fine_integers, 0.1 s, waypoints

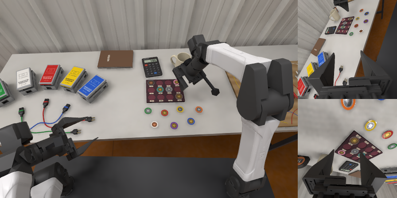R 486 -185 92, 26 20 -94, -56 83 2, 75. L 221 203 198, 62 -57 -54, -78 -48 -40, 75. Camera 24 1 693, 54 1 -84, 1 -100 0
48596,-18476,9160,-8217,27025,1722,7500,22118,20280,19776,21672,-15353,14438,7500

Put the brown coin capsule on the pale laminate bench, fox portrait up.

48720,-15964,8369,-8573,26897,1538,7500,22103,20286,19778,21676,-15350,14439,7500
